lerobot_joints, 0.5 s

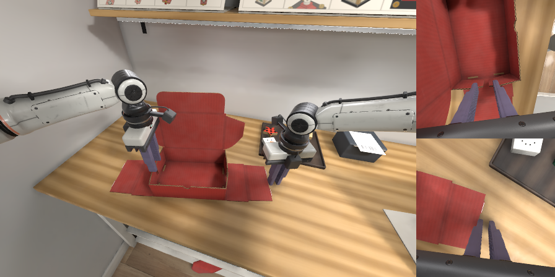R joints 105 40 -125 99 98 -64 49, 474 -225 12, 2 -1 -100, 8 -100 1, 14. L joints 88 36 -88 92 88 -91 -38, 498 173 78, 1 0 -100, -100 6 -1, 34. Torso joints 397. Base. Head 0 42. Camera 151 -1 493, 75 0 -67, 0 -100 0
{"right_j1.pos": 105.4, "right_j2.pos": 40.0, "right_j3.pos": -124.6, "right_j4.pos": 98.6, "right_j5.pos": 98.0, "right_j6.pos": -64.3, "right_j7.pos": 49.0, "right_grip.pos": 11, "left_j1.pos": 87.6, "left_j2.pos": 36.4, "left_j3.pos": -87.9, "left_j4.pos": 91.7, "left_j5.pos": 87.9, "left_j6.pos": -90.7, "left_j7.pos": -38.0, "left_grip.pos": 27, "t1.pos": 397.2, "forward.pos": 0.0, "left.pos": 0.0, "turn_left.pos": 0.0, "pan.pos": 0.0, "tilt.pos": 42.0}

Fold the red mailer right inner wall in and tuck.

{"right_j1.pos": 105.8, "right_j2.pos": 45.8, "right_j3.pos": -124.3, "right_j4.pos": 112.4, "right_j5.pos": 78.1, "right_j6.pos": -59.7, "right_j7.pos": 69.9, "right_grip.pos": 11, "left_j1.pos": 86.4, "left_j2.pos": 36.1, "left_j3.pos": -88.6, "left_j4.pos": 90.8, "left_j5.pos": 87.1, "left_j6.pos": -89.5, "left_j7.pos": -38.5, "left_grip.pos": 28, "t1.pos": 396.1, "forward.pos": 0.0, "left.pos": 0.0, "turn_left.pos": 0.0, "pan.pos": 0.2, "tilt.pos": 41.9}
